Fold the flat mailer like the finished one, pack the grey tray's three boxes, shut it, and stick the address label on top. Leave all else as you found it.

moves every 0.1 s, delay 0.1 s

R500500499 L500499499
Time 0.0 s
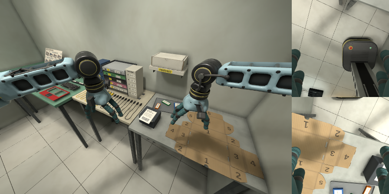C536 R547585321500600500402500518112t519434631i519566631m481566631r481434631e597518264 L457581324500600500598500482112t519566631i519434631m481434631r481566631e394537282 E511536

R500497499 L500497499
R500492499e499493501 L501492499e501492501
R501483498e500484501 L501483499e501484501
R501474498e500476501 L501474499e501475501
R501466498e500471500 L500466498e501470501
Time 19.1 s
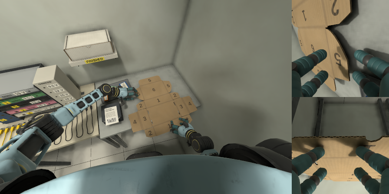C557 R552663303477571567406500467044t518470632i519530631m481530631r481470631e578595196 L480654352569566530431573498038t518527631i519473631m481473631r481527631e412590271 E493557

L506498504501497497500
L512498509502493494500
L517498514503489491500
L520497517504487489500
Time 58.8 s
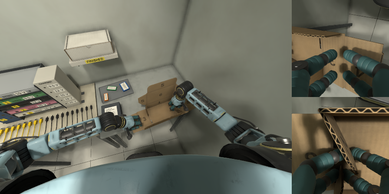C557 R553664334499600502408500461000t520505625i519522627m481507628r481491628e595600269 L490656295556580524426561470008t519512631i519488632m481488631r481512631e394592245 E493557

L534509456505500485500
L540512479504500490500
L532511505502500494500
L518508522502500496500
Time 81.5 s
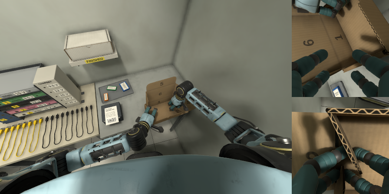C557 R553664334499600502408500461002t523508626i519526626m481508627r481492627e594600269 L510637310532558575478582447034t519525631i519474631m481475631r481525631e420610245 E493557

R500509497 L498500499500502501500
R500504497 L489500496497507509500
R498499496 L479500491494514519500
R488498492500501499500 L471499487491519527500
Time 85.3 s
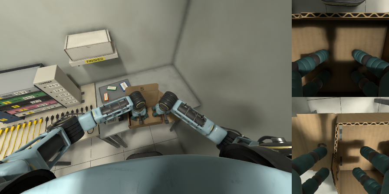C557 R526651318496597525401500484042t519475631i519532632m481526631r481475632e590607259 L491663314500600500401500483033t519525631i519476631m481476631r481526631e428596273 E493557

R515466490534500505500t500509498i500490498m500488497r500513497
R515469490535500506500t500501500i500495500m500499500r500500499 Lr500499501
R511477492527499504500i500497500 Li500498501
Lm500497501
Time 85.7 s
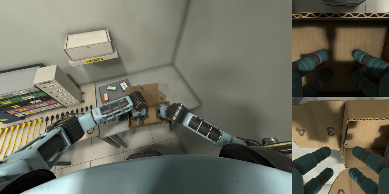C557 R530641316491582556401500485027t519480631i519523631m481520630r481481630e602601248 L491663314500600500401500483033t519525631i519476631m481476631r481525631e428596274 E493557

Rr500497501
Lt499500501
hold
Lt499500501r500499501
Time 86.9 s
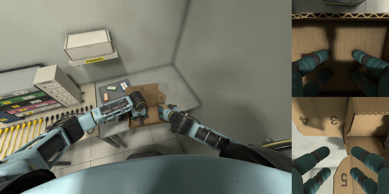C557 R531638316490576564401501483030t519477631i519523631m481523631r481477631e604599246 L491663315500600500401500483033t518525631i519476631m481476631r481525631e428596274 E493557

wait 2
Re495504491 Lm500495501
Re486511477
R499501501e475518462
Re465521453 Li500496501
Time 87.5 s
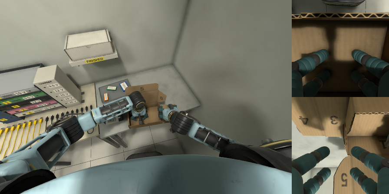C557 R531638316489576564401500483030t519477631i519523631m481523631r481477631e601602241 L491663314500600500401500483033t518525631i519475631m481476631r481525631e428597274 E493557

Re457520448
Re451517447
Re452512453
hold
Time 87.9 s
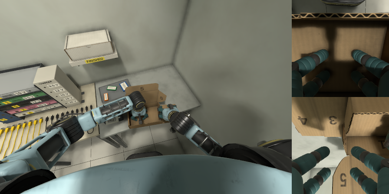C557 R531638316489576563401500483030t519477631i519523631m481523631r481477631e588607226 L491663315500600500401500483033t518525631i519475631m481475631r481525631e428597274 E493557

Lm500495500
hold
Lt500502500
Lt500502501
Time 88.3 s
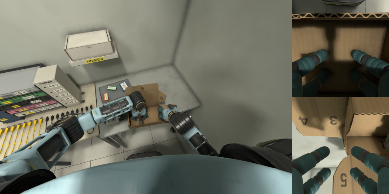C557 R531638316490576564401500483030t519477631i519523631m481523631r481477631e584608222 L491663315500600500401500483033t518524631i519475631m481473631r481525631e428597274 E493557

hold
Lm500498501
R502500508501500501500 Lm500499501
R504500519504500501500
R507499529506500501500 Lm500500501
R509499535507499501500e502504515
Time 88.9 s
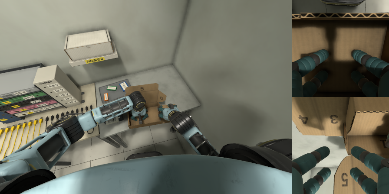C557 R532638318489575565401500483030t519477631i519523631m481523631r481477631e584608224 L491663315500600500401500483033t518525631i519475631m481473631r481525631e428597274 E493557

R511499534506499501500e502504516 Lm500501501
R512500530e503503516
R511500527 Lm500501500
R508500527 Lm500502500
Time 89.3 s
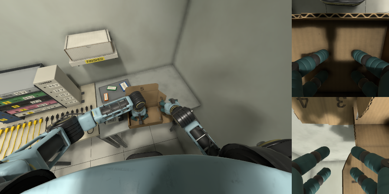C557 R535638329488571569402500482030t519477631i519523631m481523631r481477631e585609229 L491663315500600500401500483033t518525631i519476631m481473631r481525631e428596274 E493557

R505500527 Li500495501r500499500
R501500528 Lm500503500
R500500523
R499500516m500498500 Lt500502500
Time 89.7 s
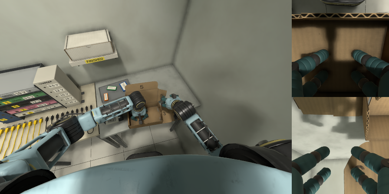C557 R536638336488571570402500482030t519477631i519523631m481524631r481477631e584611236 L491663315500600500401500483033t518525631i519476631m481473631r481525631e428596274 E493557

R499501503 Lm500504500
R500501489 Lr500499500
R500501478 Lm500504500
R499501472 Lt500501501i500494501
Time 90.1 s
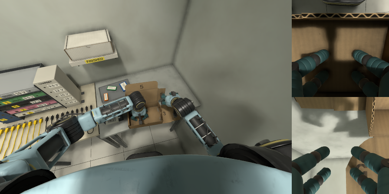C557 R536638336488571570402500482030t519477631i519523631m481522631r481477631e585610234 L491663314500600500401500483033t519526631i519476631m481473631r481526631e428597273 E493557

R498501469 Lt500498500i500502500m500506499r500495499
R495501468m500501500 Lt500494499i500509498m500510498r500490498
R495501473 Lt500491498i500514496m500515496r500485496
Lm500515496
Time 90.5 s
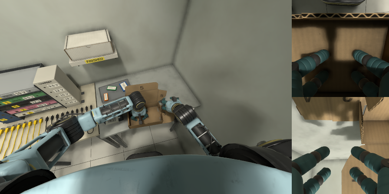C557 R535638325488571570402500482030t519477631i519523631m481523631r481477631e586608226 L491663314500600500401500484029t519525630i519480630m481478630r481519629e428597273 E493557

R498500492
Lt500495500i500499500m500503500r500500501
Lt500498501i500494502m500496502r500505502
Lt500504503i500486504m500487504r500513504
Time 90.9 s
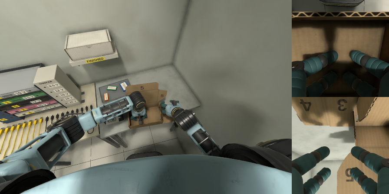C557 R535637323488571570402500483030t519477631i519523631m481523631r481477631e587607224 L491664314499600499401499484019t519522628i519487628m481488627r481513628e429596274 E493557

Lt500505503m500484504r500515503
Lt500505504i500486504m500483504r500515504
R500502501498500502500t500507500i500492500m500492500r500508500 Li500487503m500484503r500514503
R502506503491497507500t500504499i500494498m500494498r500506498 Li500488503m500485503r500512503
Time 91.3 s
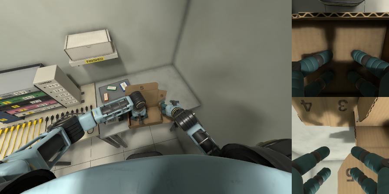C557 R535637323488571570402500483030t519477631i519523631m481523631r481477631e587607224 L491663314499600500401499484029t519525631i519480630m481479630r481522630e428596274 E493557

R503510506482494514500t500513495i500480492m500480492r500521492 Li500489502r500510502
R505513508475491519500t500505500i500495500m500495500r500505500e522497532 Lm500490502r500508501
R506514509472489522500t500502501e522496537
R506513508470488523500t500499503i500503504m500503504r500497504e519496539 Li500492501m500492501
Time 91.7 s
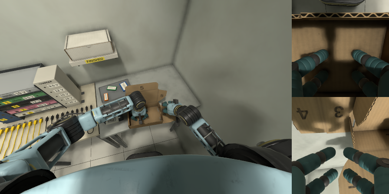C557 R536641324474579556404484478007t519487629i519510628m481510628r481490628e592607232 L491663315500600500401500484034t519525631i519474631m481473631r481527631e428596274 E493557

R506513508470488523500t500503499i500495499m500496499r500505499e514496540 Li500493501m500493501
R506512509470489523500t500515493i500478489m500478489r500522489 Lt500504501r500503500
R506513510470489524500t500505498i500492497m500492497r500508497 Li500495501m500494501
R506514510470489524500t500509496i500486493m500486493r500514493 Lr500501500
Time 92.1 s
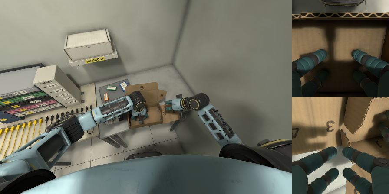C557 R537646325450583525414455477000t519493628i519504627m481506628r481495628e595606244 L491663314500600500401500484036t519525631i519473631m481473631r481529631e428596274 E493557

R504515510471489525500t500496502i500503502m500502501r500498501 Lm500495502r500500501
R499518509475490526500t500496503i500508504m500506503r500494503 Li500496502
R493522509479492526500t500495503r500493503 Lr500499501
R487525508486495526500t500498501i500506502r500495502 Li500497501m500496501r500498500
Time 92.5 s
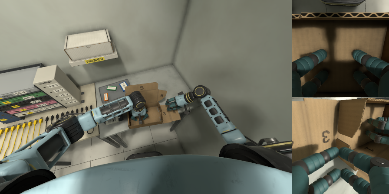C557 R538650327429570495431429485003t519489630i519508630m481509630r481492630e591606257 L491663314500600500401500484036t519525631i519473631m481473631r481529631e428596273 E493557

R481526506491497522500 Li500497501m500496501r500497500
R475520501495499515500 Lr500496500
R470514496498500507500 Li500498501r500495500
R467508494500500501500 Lr500494500
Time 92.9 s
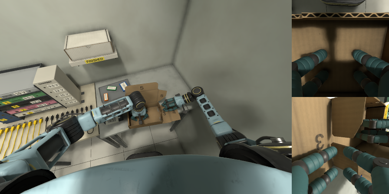C557 R531657328415551486450414491008t519488631i519512631m481512631r481488631e583608263 L491663314500600500401500484036t519525631i519473631m481473631r481529631e428596273 E493557

R466505494501500497500 Lm500497501r500493500
R467503496501501496500 Li500499501r500492500
R467502499500503495500 Lr500491500
R469502502500504495500 Lm500498501
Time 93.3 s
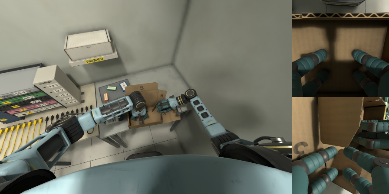C557 R522658326416553486448415491008t519488631i519512631m481511631r481488631e580610262 L491663314500600500401500484036t519525631i519473631m481473632r481529632e428596274 E493557

R472502504500505496500 Li500500501r500490500
R480502504 Lr500489499
R492500503 Li500501500m500499500
R510497501500499503500m500502500 Lr500488498
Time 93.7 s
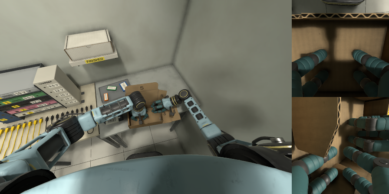C557 R514659327418557490444418493008t519488631i519512631m481511631r481488631e578611261 L491663314500600501401500483036t519525631i519473632m481473632r481529632e428596274 E493557

R527492501499497505500m500503501 Li500502500r500487498
R539487502499496505500 Lt500503500m500501500r500487498
R545483503500496502500 Li500502500
R546480505501497497500 Li500502500r500504500
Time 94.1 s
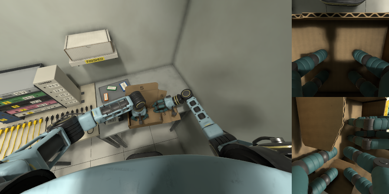C557 R521656327416553488447415492008t519488631i519512631m481513631r481488631e582609261 L491663314500600500401500484036t519526631i519474631m481474631r481518630e428596273 E493557

R543480506501498494500 Lt500501501r500507501
R531485505m500499500 Lr500508501
R518491503 Lt500500501r500506501
Lr500506501
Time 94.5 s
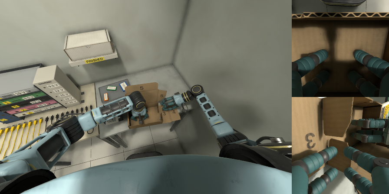C557 R534651329419557487444418490008t519488631i519512631m481513632r481488631e588607261 L491663314501600500401500484036t519527631i519475631m481475631r481521630e428596273 E493557

Lr500506501
Lt500499501i500502501r500506501
Lr500507501
Lt500498502
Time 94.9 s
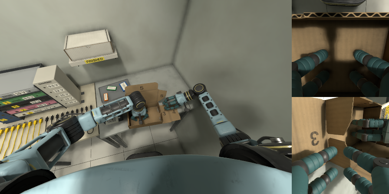C557 R535650329419557487443418490008t519488631i519512631m481513631r481488631e588606262 L491663314500600500401500484036t519527631i519475631m481475631r481523631e428596273 E493557

Lm500499501
R498500500
L497513499t500498501
Li500503500m500500501r500501501
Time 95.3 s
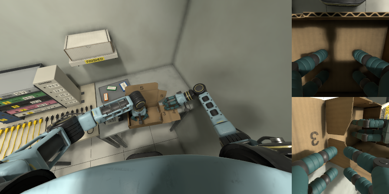C557 R535650329419558487443418490008t519488631i519512631m481513631r481488631e588607262 L491663314500600499401500484036t519526632i519474632m481474631r481528631e428596274 E493557

Lr500500501
hold
Lt500498500r500499500
Li500504499m500501500r500498500
Rt500498500i500502500m500501499r500498500
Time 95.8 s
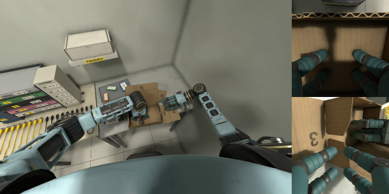C557 R535650329419558487443418490008t519488631i519512631m481513631r481488631e588607262 L491663314500600500401500484036t519526632i519474631m481474632r481528632e428596274 E493557

R504499487500507500500t500486500i500513500m500513499r500486500 Lt500497500r500497500
R510495467500517500500t500475500i500525500m500525500r500475500e514505438 Lr500496500
R517492447500527501500t500466500i500535500m500535500r500465500e517501404 Li500502500
R521489435500533501500t500462500i500540500m500539500r500461500e511492383 Lr500496500
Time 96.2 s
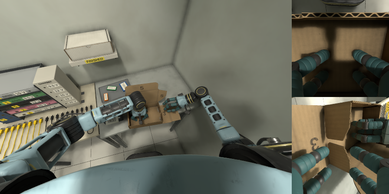C557 R537649322418558497443418497050t519466631i519532632m481532632r481468632e591608248 L491663314500600500401500484032t519525631i519477631m481474631r481528631e428596273 E493557

R523487430500536502500m500530499r500470499 Li500500501m500503500r500495500
R523487429500537502500 Lm500503501
R522499435501534503500
R521517445502530506500 Li500499500r500494499
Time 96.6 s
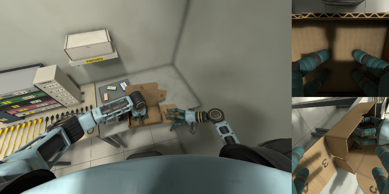C557 R544646302422556528447417518106t519439631i519561632m481561631r481439631e589601212 L491663315500600500401500484032t519525631i519477631m481474631r481528631e428596274 E493557

R517539462504522509500 Lm500504500r500493499
R512558479505513511500 Li500498500
R507569492506506513500 Lr500499500
R503574499507502513500 Lr500502500
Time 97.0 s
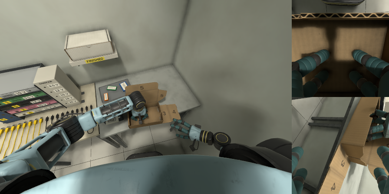C557 R548659292423545544461411522107t519439631i519561631m481562631r481438631e579599202 L491663315500600500401500484033t519525631i519476631m481474631r481522631e428596274 E493557

R499571503508501514500 Lm500505500r500503500
R493566506509500515500 Li500498500
R488557510509500516500
R484548515508500515500 Lm500505500
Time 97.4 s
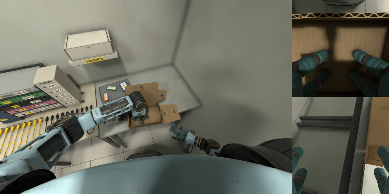C557 R547681294416524548479403511107t519438631i519561631m481562631r481438631e574609218 L491663315500600500401500484034t519525631i519475631m481474631r481524631e428596274 E493557

R484533522506501511500
R485518528 Lm500506500
R489507525
R493503517 Lt499497500i500499501
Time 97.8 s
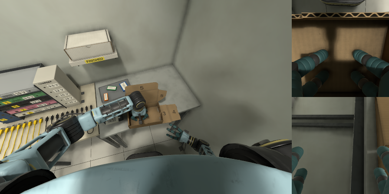C557 R543687300415515550487401507107t519438631i519561631m481562631r481438631e572614236 L491663315500600500401500484035t519526631i519475631m481474631r481525631e428596274 E493557

hold
Li500500501
Lt499496500
R500500502500500500500 Lm500506499
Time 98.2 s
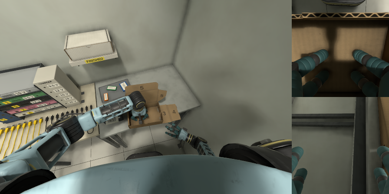C557 R542687302415516550486401508107t519438631i519561631m481562631r481438631e572614238 L491663315501600500401501484035t519526631i519475631m481474631r481525631e428596274 E493557

hold
Lm500507499
Rt500501500m500498500r500502500
R500494501t500512500i500489500m500487500r500512500 Lt500496500m500503500r500501501
R499482502499500499500r500512500 Lm500501500
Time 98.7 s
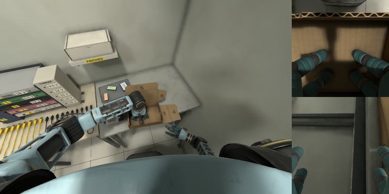C557 R542687303415516550486401507103t519441631i519560632m481559631r481441631e572614237 L491663314501600499401500483035t518525631i519474631m481479631r481524630e428596274 E493557

R500471502498496497500t500511500i500489500m500488500r500512500
R500465502497491495500t500511500i500490500m500488500r500511500 Li500501500m500499500r500502501
R501464503496484492500t500511500i500490500m500488500r500512500 Lm500498500
R501465503496479490500t500511500i500490500m500488500r500512500 Lm500497500
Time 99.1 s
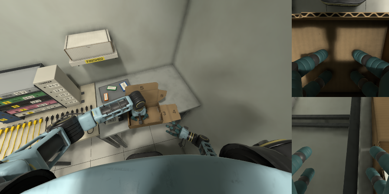C557 R542679303413520546482402509077t519455631i519548632m481545631r481453631e574612228 L491663315500600500401500483035t518525631i519474631m481479631r481524631e428596274 E493557

R501466503495477486500t500511500i500490500m500490500r500512500 Lt500496501m500497501
R500468503495476482500t500505500i500490500m500495500r500505500 Lm500496501r500503501
R498470503495477479500t500505500i500491500m500498500r500505500
R496472504495478476500i500496500r500504500 Lm500495501
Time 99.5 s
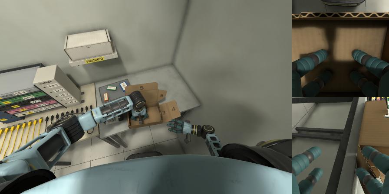C557 R543669303409535523466406508055t519465631i519537632m481531631r481464631e584609227 L491663315500600499401499484035t519525631i519474631m481478630r481524631e428596274 E493557

R495476504496480475500m500499500r500503500 Lr500503501
R495479504497481474500t500506499i500493499m500493499r500508499 Li500503500m500494501r500504501
R494482504499481474500t500501500i500498499m500502500r500501500 Li500503500
R493483504500482473500m500504501 Lt500497500i500503500m500494501
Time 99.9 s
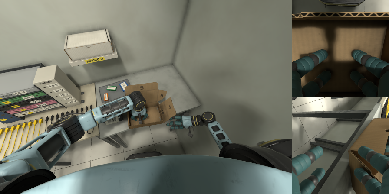C557 R542662303419558503442419501046t519470631i519532631m481527631r481469631e593606231 L491663315499600499401499484035t519525631i519474631m481477631r481524631e428596274 E493557

R491485505502481474500m500507501 Li500503501m500494502
R490486506503480475500i500501500m500507501 Lm500494502
R490487513503482482500m500507500 Li500504501m500493502
R491486523501487491500m500508500 Lr500504501
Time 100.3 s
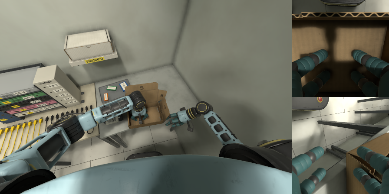C557 R539658304440579488422439484047t519469631i519532631m481529631r481468631e597604240 L491663315500600500401500484035t519525631i519474631m481477631r481525631e428596274 E493557

R492484532499493502500m500508500
R492483537497499511500m500507500 Lm500493501
R491482537496504519500
R490481536495508523500 Lm500493501
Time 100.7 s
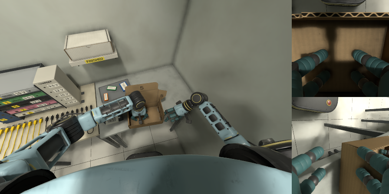C557 R537654312439577484425437481047t519469631i519532631m481533631r481468631e595606251 L491663314500600500401500484034t519525631i519475631m481475631r481525631e428596274 E493557

R485483529496509523500
R480486519497507519500m500504501 Lm500494501
R475492509498504512500m500503501 Li500504500
R472497502
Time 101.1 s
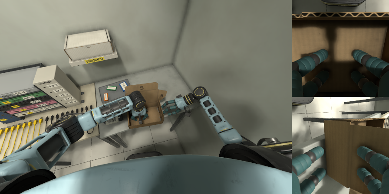C557 R533648321422561486440421489047t519469631i519532631m481534631r481468631e590608254 L491663314500600500401500484034t519525631i519475631m481474631r481525631e428596274 E493557

R473502499500500496500m500502501 Lm500495501
R476505498502500488500
R481508498503500481500
R486509499504500477500m500498500
